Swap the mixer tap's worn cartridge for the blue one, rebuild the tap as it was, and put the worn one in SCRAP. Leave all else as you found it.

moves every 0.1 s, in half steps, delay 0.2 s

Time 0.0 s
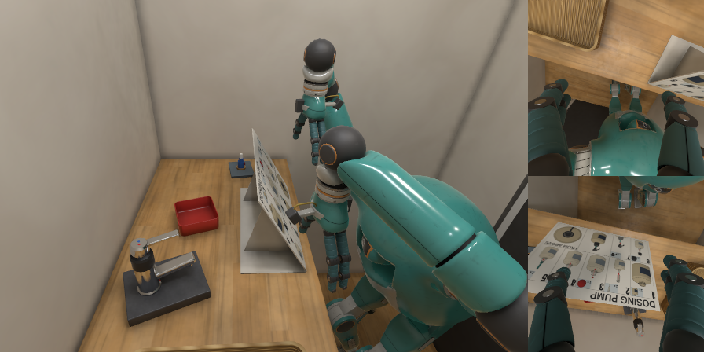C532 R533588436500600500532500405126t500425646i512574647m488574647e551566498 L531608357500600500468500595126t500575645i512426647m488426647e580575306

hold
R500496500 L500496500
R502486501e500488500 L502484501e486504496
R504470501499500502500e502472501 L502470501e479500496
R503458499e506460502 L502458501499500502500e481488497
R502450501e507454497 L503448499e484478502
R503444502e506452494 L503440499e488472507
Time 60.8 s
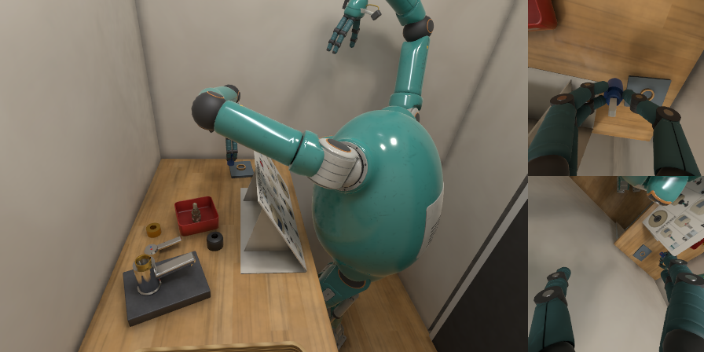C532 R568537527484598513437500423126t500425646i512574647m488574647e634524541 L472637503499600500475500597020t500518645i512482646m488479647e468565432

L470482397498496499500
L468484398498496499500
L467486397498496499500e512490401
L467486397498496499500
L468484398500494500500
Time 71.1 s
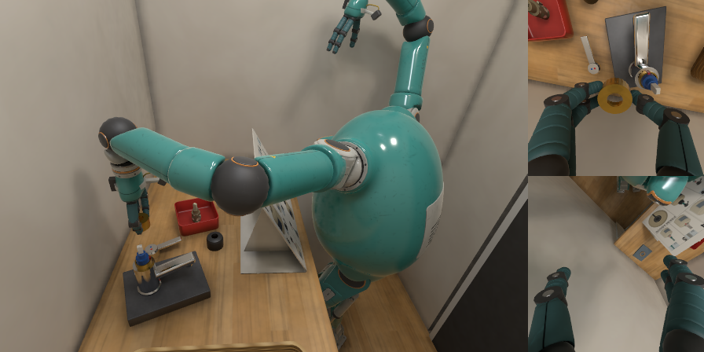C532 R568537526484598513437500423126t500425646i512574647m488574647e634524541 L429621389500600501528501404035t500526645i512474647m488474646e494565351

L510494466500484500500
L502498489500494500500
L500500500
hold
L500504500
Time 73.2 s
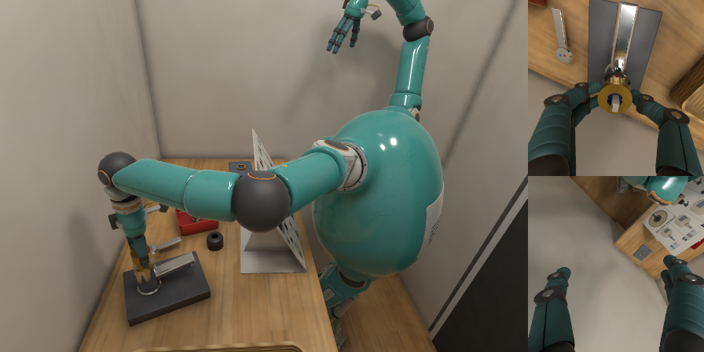C532 R568537526484598513437500423126t500425646i512574647m488574647e634524541 L433634375500600500554500416035t500526645i512474647m488474646e501567345

L500510500500482500500
L500506500500488500500
hold
hold
L500502500500546500500t500475491i500520493m500520493e499508497
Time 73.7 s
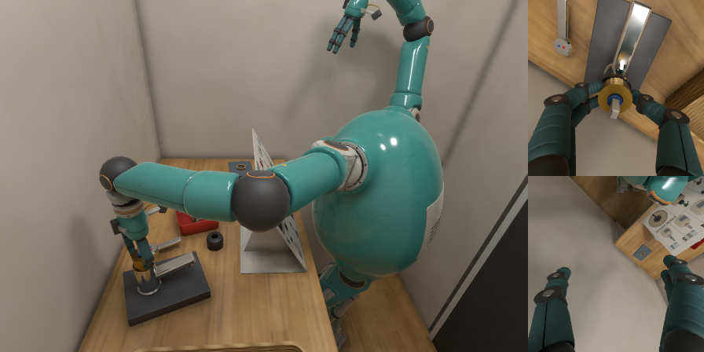C532 R569537526484598513437500423126t500425646i512574647m488574647e634524541 L433636375500600500565500424035t500527645i512475646m488475646e501567345

L498502499500592500500t500478492i500518494m500518494
L498502499500612500500t500480494i500517495m500516495
L498502499499614502500t500481494i500516495
L497502501499612502500t500482495i500515496m500514496
L497502501499612502500i500514496e497506501
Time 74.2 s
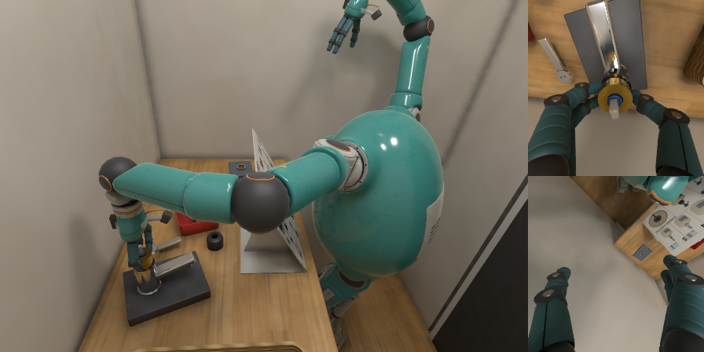C532 R569537527484598513437500423126t500425646i512574647m488574647e634524541 L433636375500600501507501400035t500527645i512475646m488475646e500567345

L497502501500612500500t500482495m500513496
L497502501500612500500t500483495
L497502501499612502500
L497502501499614502500i500514496
L497502501500614500500e498506499
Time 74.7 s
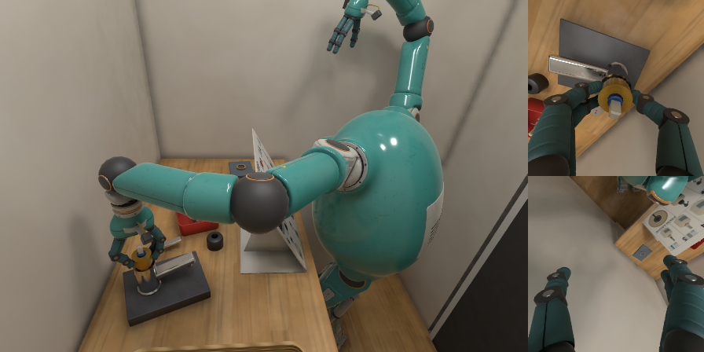C532 R569537526484598513437500423126t500425646i512574647m488574647e634524541 L433636375500600500418500443035t500527645i512474646m488474646e500568345

L496502502500614500500
L498502503499612502500i500513496
L499502502499612502500
L499502502500614500500
L499502502500614500500e501506498
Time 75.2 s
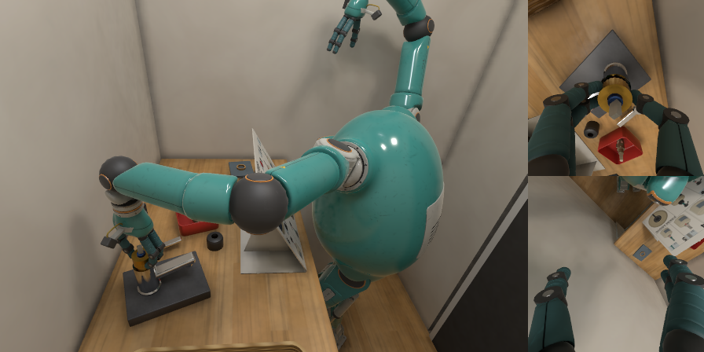C532 R569537526484598513437500423126t500425646i512574647m488574647e634524541 L432636375500600500409500542035t500527645i512474646m488474646e500568345

L501502503502614501500
L501502503502612501500
L501502503500614500500
L501502503500614500500e501506498
L502502501500612500500
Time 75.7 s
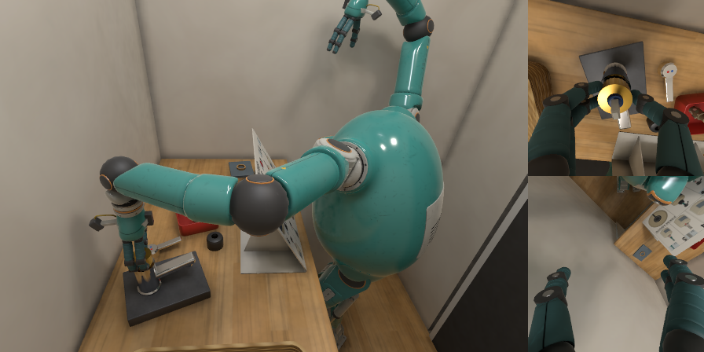C532 R569537526484598513437500423126t500425646i512574647m488574647e634524541 L433636375500600500492500600035t500527645i512474646m488474646e500568345

L502502501500610500500t500488497i500510498m500510498
L502502501500598500500t500496499i500504499m500503499
L502502501502574501500t500501500i500499500m500499500
L499502502502502501500t500502500i500498500m500498500
L499502502500428500500t500503500i500497500m500497500e497504501
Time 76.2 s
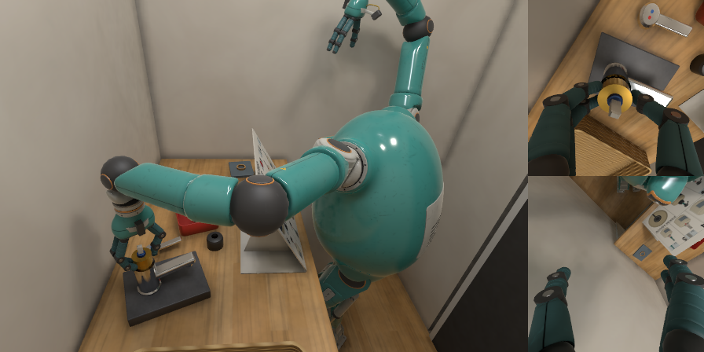C532 R569537526484598513437500423126t500425646i512574647m488574647e634524541 L433636376500600500577500564037t500527645i512473646m488473646e500569345

L499502502501394498500t500504500i500496500m500497500
L499500502501388498500i500497500
L498500499500388500500
L498500499500388500500m500499500e497500501
L498500499500388500500t500501500
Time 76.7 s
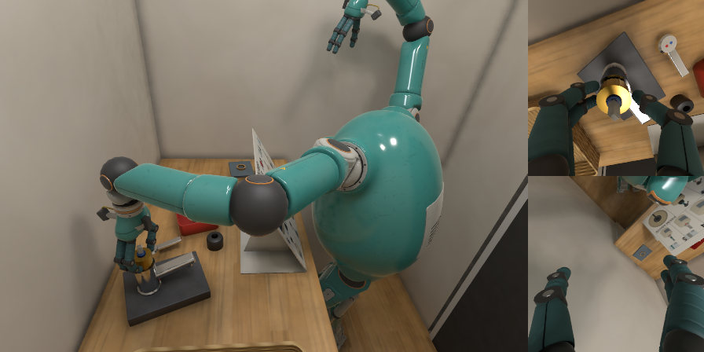C532 R568537526484598513437500423126t500425646i512574647m488574647e634524541 L433637376500600500527500596045t500532645i512469647m488469646e500569345

L498498499500388500500
L500500500501388498500
L500500500501388498500e497504501
L498500499500386500500
L499500497500388500500
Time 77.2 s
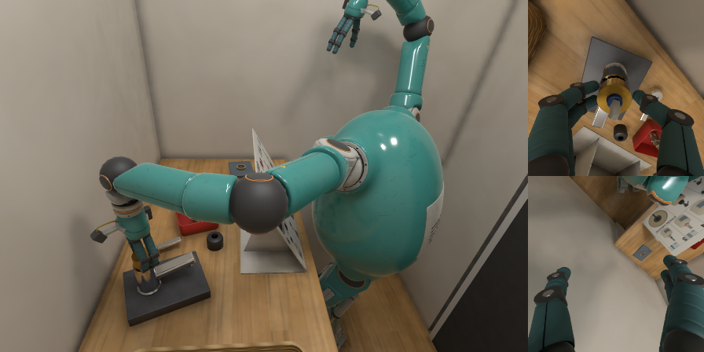C532 R568537527484598513437500423126t500425646i512574647m488574647e634524541 L432637376500600500424500565047t500533645i512469647m488469646e500568345

L501500498498388499500
L501500498498388499500
L500500500500388500500e501504498
L501500498502388501500
L501500498501388498500
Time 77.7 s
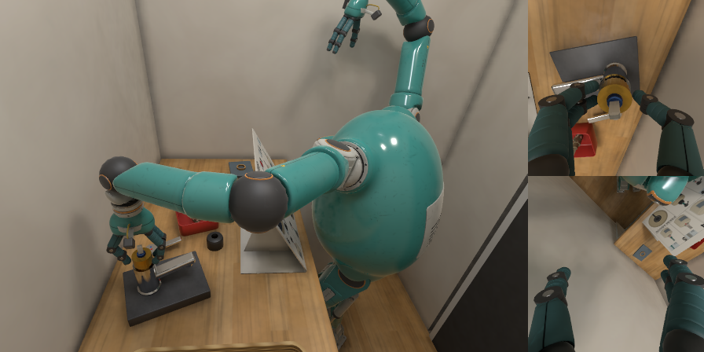C532 R568537527484598513437500423126t500425646i512574647m488574647e634524541 L432637375500600499406500467047t500533645i512469647m488469646e500567345

L501500498501388498500
L502500501500388500500
L502500501500388500500e501504498
L503500499500386500500
L502500501500390500500t500496500i500504500m500504500
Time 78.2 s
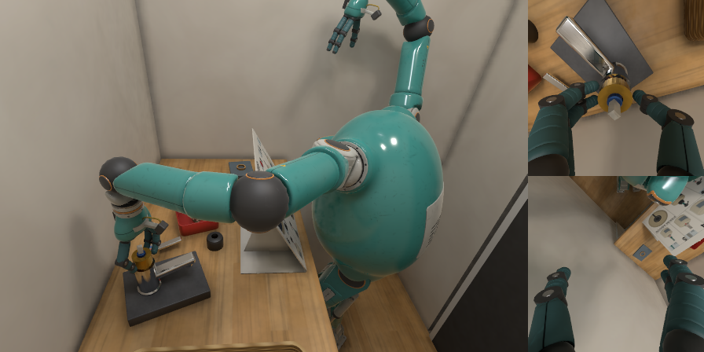C532 R568537526484598513437500423126t500425646i512574647m488574647e634524541 L433637375500600500471500404047t500533645i512469647m488469646e500567345

L503500499501402498500t500495500i500505500m500505500
L500500500501420498500i500505500
L500500500500452500500t500495500i500505500m500505500
L500500500t500499500i500501500m500501500
Lt500494499i500504499m500504499
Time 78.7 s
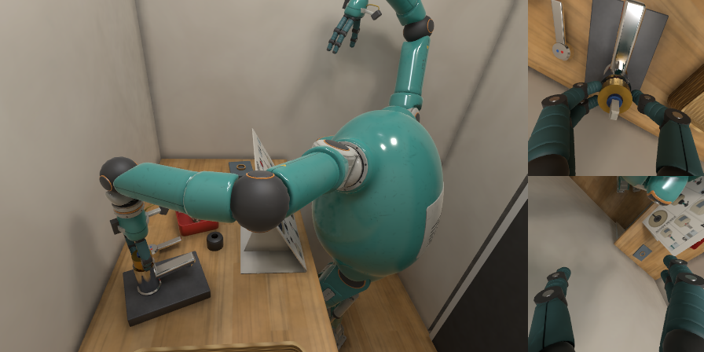C532 R568537526484598513437500423126t500425646i512574647m488574647e634524541 L433637375500600500559500419040t500529645i512472647m488472647e500567345

Lt500487496i500509497m500509497
L500500500500508500500t500484495i500512497m500513497
L498500499500546500500i500512497m500512497e501504498
L498500499500588500500t500484495i500513497m500513497
L498500499500608500500
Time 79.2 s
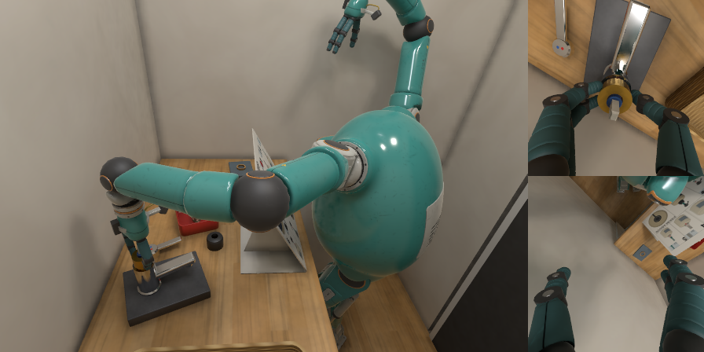C532 R568537526484598513437500423126t500425646i512574647m488574647e634524541 L433637375500600500563500423036t500527645i512474646m488473646e501567345

L498500499500612500500e497504501
L497500501500614500500
L497500501499614502500
L497500501499612502500
L497500501500612500500e498506499
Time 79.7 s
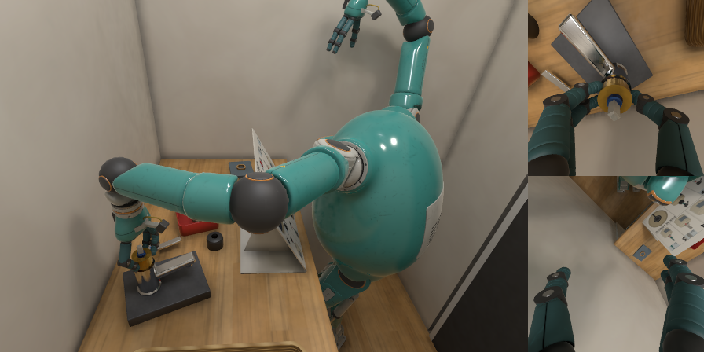C532 R568537527484598513437500423126t500425646i512574647m488574647e634524541 L433637375501600500476500403036t500527645i512474646m488474646e500568345

L497500501500614500500
L498500503500614500500
L498500503500614500500
L498500503500612500500
L501500503502614501500e501506498
